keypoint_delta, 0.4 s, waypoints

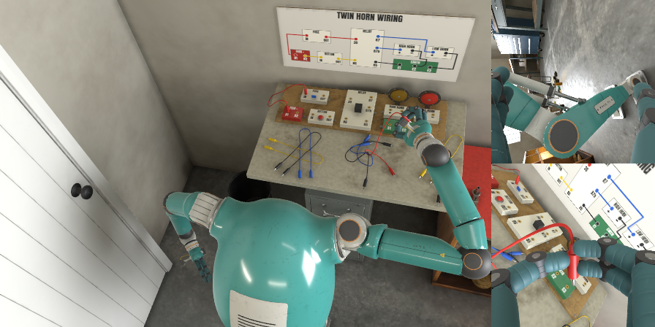R 325 1201 958, -15 33 93, 70 -63 34, 4, tips 0 -12 129, 12 8 130, -12 10 130. L -478 1885 702, 40 38 -83, -21 93 32, 126, tips 0 75 145, 12 -74 147, -12 -74 147. Base. Camera 2340, -13 82 56, 99 16 0

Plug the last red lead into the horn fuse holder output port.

R458461517554490511533484504t500512491i500489494m500490494 L500500500 B500500500
